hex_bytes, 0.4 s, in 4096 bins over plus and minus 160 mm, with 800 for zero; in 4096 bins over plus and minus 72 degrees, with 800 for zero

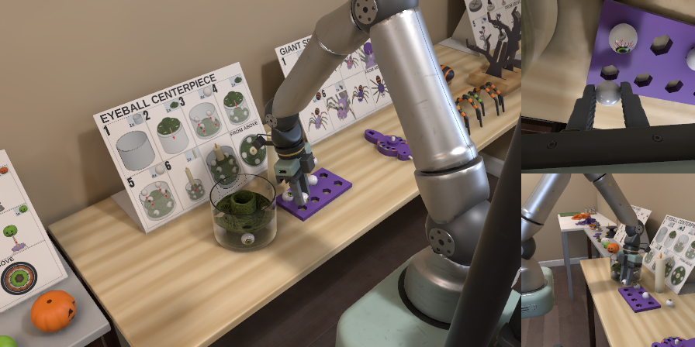R 75 736 894, 21 97 -11, 45 0 89, 27. Base. Camera 788, -2 60 80, 100 4 0

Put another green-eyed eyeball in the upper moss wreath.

6625654A887E822A1AFF0800800800
